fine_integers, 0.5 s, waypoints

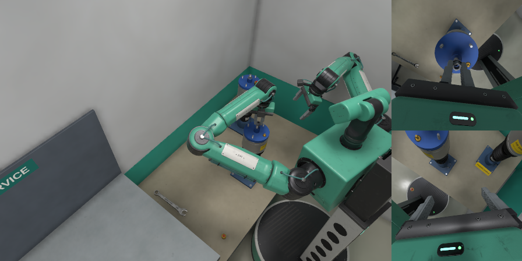R 363 -92 1099, 26 23 -94, 87 -49 12, 110. L 424 113 1073, 0 1 -100, -72 -70 -1, 18. Base. Camera -193 844 2091, 56 -34 -76, -55 -83 -4
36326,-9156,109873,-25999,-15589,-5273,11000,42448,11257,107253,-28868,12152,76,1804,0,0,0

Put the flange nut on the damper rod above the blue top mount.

36292,-9157,109910,-25996,-15588,-5290,11000,42297,11480,107141,-28863,12148,64,725,-3,9,-1
